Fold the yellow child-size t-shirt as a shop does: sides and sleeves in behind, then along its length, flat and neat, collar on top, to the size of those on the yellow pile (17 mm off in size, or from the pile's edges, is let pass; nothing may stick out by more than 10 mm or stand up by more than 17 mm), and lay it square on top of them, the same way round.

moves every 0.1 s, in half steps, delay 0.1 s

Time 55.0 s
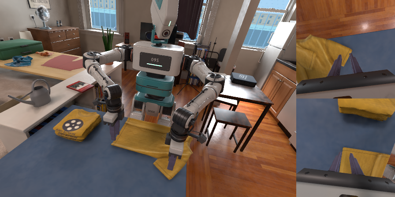C531 R475648388500600500525500597033e432568449 L544648351500600500475500403032e592570408

R500506500 L499506498
R500514500 L499514498
R501526502 L500526500
R503534501 L500534500
R501536502 L500538500
R501536502e504508499 L500536500
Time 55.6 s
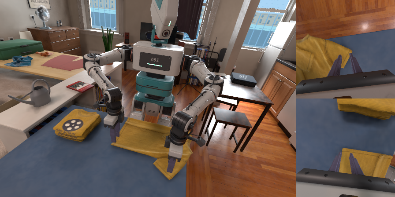C531 R475654388500600500525500597033e433572449 L544654351500600500475500403032e590574408

R501532502e504506499 L500532500
R500526500e504512499 L501526497
R498522501 L502522499
R498516501 L499514498
R500510500 L500510500
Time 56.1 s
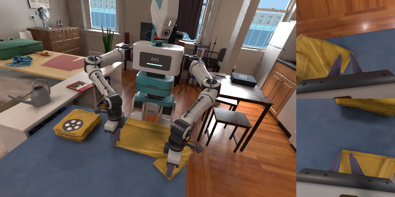C531 R475661389500600500525500597033e433574448 L544661350500600500475500403032e589577408

R500506500 L500506500
L500504500
hold
hold
R500502500500500500493 L500504500500500500493
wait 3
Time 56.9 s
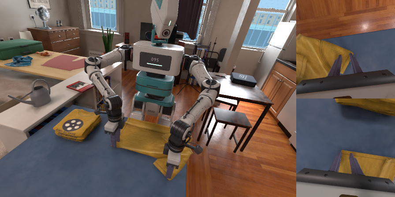C531 R475662389500600500525500597027e433575448 L544662350500600500475500403032e589578408

R500502500500500500493
L501504502502500499493
R500504500500500500493
L500504500500500500493
R499502498500500500495
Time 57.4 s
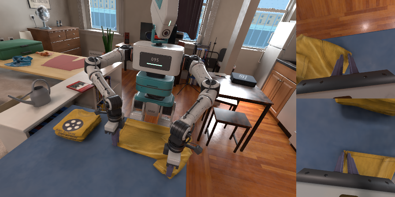C531 R475662389500600500525500597013e433575448 L544662350500600500476500403012e589578408

L500504500500500500496
R500504500501500502497
L501504502500500500497
R500504500500500500500
hold
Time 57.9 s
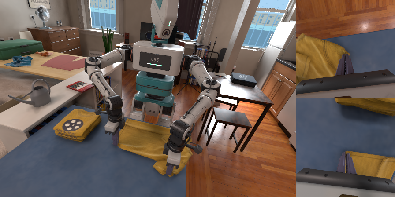C531 R475662389500600500525500597005e434575448 L544662350500600499475499403002e589578408

R500504500500500500497 L500504500502500499500
L500504500502500499497
hold
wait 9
R500502500 L500498500
R500498500 L501492502500500500500
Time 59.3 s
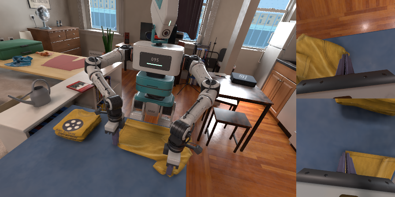C531 R475662389500600500525500597004e434575448 L544662350500600500475500403002e589578408

R501494502498500501500 L501480504498500501500
R501492504496500501500 L502470506496500501500
R499488504492500503500 L503460509494500502500
R500486506490500501500 L504454518492500503500
R503484508490500501500e484492508 L507452527491500503500e556460509
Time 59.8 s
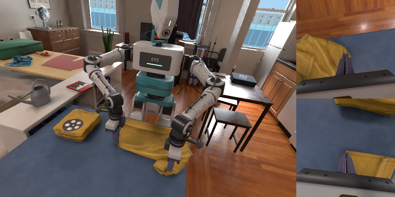C531 R475660390499600496525505597004e431572450 L544654352499600496475496403002e598572408

R502484512489500504500e480482511 L509454533488500502500
R503484514487500504500 L509456539486500503500
R503486516484500503500 L511460547487500504500
R504488518484500503500 L513464552487500504500
R504490518484500503500 L512470555485500505500
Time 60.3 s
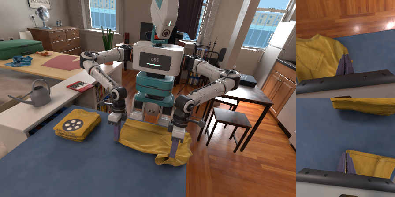C531 R476656393495598483525518595004e425568454 L547642363496598482476482405002e615563413

R504492518485500505500 L513476557484500503500
R506494517485500505500 L513482557484500503500
R505496515484500503500 L512488549486500503500e539492523
R504496511488498502500 L509494539491500503500e525492517
R503498508492498503500 L504496526494500502500
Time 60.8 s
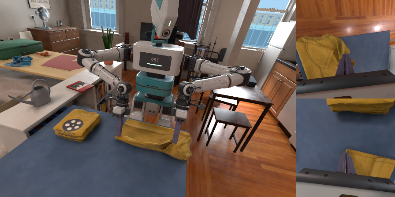C531 R477654398492595468524533592004e422566456 L551637377492594468477467409002e628561420

R500500506496500501500 L503500514496502501500
L502500506
R500500500 L501500502500500500500
L500500500
hold
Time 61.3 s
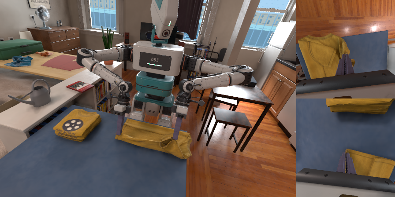C531 R478653399491594466523535591004e421566456 L551636380491593466477464409002e629561421

R500500500498500501500
R499500498 L499500498 B499500500
R498500494 L498500494 B497500500
R497500491 L497500491 B495500500
R497500486 L497500486 B492500500
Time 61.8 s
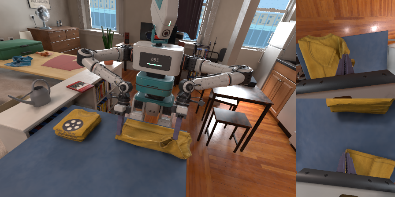C531 R478653399491593465523536591004e422566457 L551636380491594466477465409002e629561422

R496500480e505492496 L496500480 B490500500
R495500479 L493500479 B488500500
R494498475 L492500477 B487500500
R493500473 L493500473 B486500500
R492500471 L494500470 B486500500
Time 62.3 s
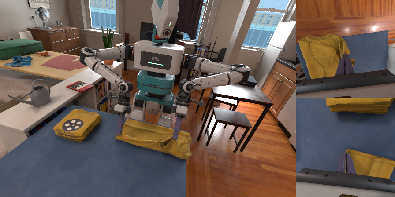C531 R478653399491593465523536591004e425566462 L551636380491594466477465409002e628561426

R493500473 L492500471 B485500500
R493500473 L493498473 B486500499
R494500475 L494498475 B487500499
R494500477 L494500477 B488500500
R494500481 L496502480 B489500500
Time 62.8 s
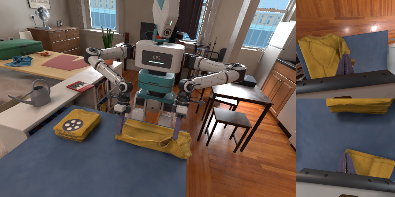C531 R477654399491593466523536591004e429567468 L551636380491594466477465409002e626562431

R495500485 L495500485 B491500500
R497500486 L496500489 B494500500
R499500492 L497500492 B497500500
hold
hold
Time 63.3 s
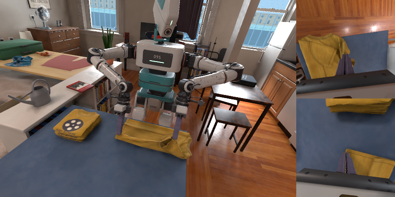C531 R478654399491593465523536591004e431568471 L551636380491593466477465409002e625562433

L500500500
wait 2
R501500502498500501500 L501498504498500501500
R501500502496500501500 L503494508496500501500
R501498504494500502500 L505490515494500502500
R503498508491500503500 L507490521490500501500
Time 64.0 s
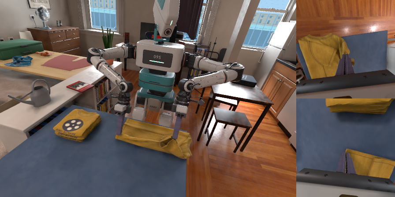C531 R478654399491593464523538590004e430567471 L551636381490593464477463410002e627562434

R501500510487500504500 L510490528488500502500
R502500512486500503500 L511494534486500503500
R502500512484500503500 L514498535484500503500
R502502512482500504500 L513506538482500504500
R503504514480500504500 L513516540480500504500
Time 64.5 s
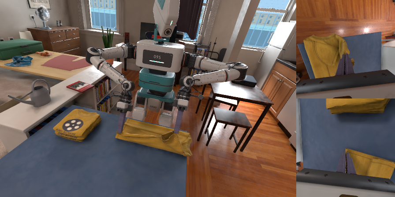C531 R478653402488587452521550584004e427568473 L554634390488587452478450416002e636563439

R502504512480500504500 L513526540480500504500
R502506512481500506500 L511532539480500504500
R501506510481500506500 L510534537480500504500
R503506508480500504500 L508534531480500504500
R502506506480500504500e504516499 L507532527483500506500e506528504
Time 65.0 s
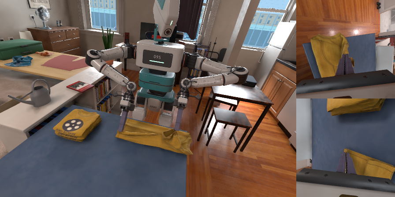C531 R479654405484576437518565573004e426573474 L558642401484576436481434427002e641572443

R501504504482500504500 L505530521485500505500
R501504504487500504500 L503526516486500503500
R501504504491500503500 L504520511488500502500
R501502502492500501500 L501516508492500503500
R499502503494500502500 L501512504494500502500
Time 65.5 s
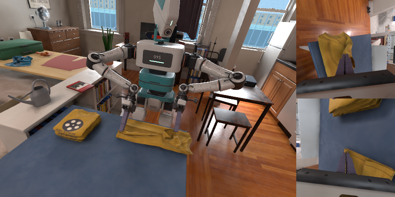C531 R479656407482566427516575564004e427577473 L559649406482566427484425436002e641579444

R498502501496500501500 L501508502
hold
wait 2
R500500500
L500500500498500501500
hold
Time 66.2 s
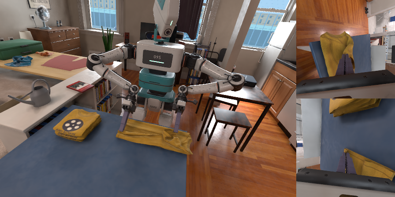C531 R479656407481564426516577562004e427578473 L559650406481565426484424437002e641580444

L503502501
R500502500498500501500 L503502503
R500502500496500501500 L506506504498500501500
R500502500496500501500 L508510504496500501500
R501502502496500501500 L509510503496500499500
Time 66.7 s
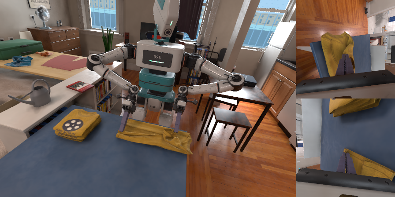C531 R479656407481563425515578561004e428579473 L560651407481563425485423438002e642581445

R501504502496500501500 L510510505496500499500
R501504502496500501500 L510512505496500501500
R501504502496500501500 L510512505494500502500
R500502500496500501500 L510510505
R500502500496500501500 L508510506496500501500
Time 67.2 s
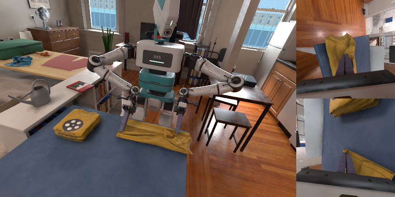C531 R480657407481560423515580559004e428580473 L563654408480560422485420442002e643584447

L505506503
R498500501498500501500 L504504501
hold
hold
hold
